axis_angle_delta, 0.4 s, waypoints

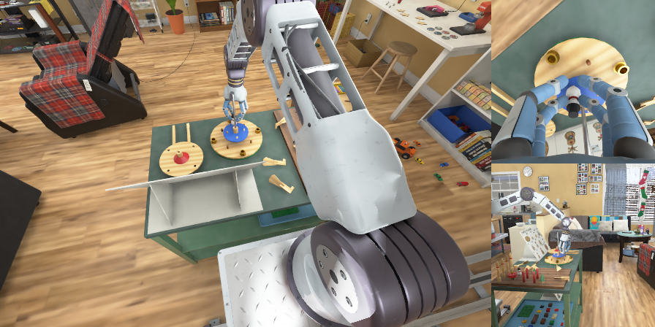R 900 70 101, -11 7 -99, -50 -87 0, 13, tips 18 -14 147, 18 14 146, -18 15 147, -18 -15 147. Base. Camera 230 174 703, 55 -13 -82, -22 -98 0

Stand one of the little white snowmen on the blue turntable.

position: 0.0 -0.1 -0.5; gripper: 1.3; thumb: 0.0 0.0 0.0; index: 0.0 0.1 0.0; middle: 0.0 -0.7 -0.2; ring: 0.0 0.7 -0.3
base: 0.0 0.0 0.0
